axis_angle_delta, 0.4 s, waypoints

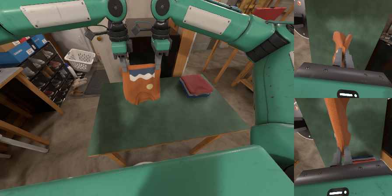R 534 -122 306, -1 1 -100, 100 -1 -1, 8. L 536 29 307, 0 0 -100, 100 -2 0, 7. Base. Head -9 49. Camera 133 -12 554, 65 -10 -75, -15 -99 0

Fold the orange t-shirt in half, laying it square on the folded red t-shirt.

right position: 0.0 0.2 0.0; rotation: 0.02 -0.17 -0.99 0.4; gripper: 0.6
left position: 0.0 0.2 0.0; gripper: 0.7
base: 0.2 -3.6 0.0
head: -0.1 0.0
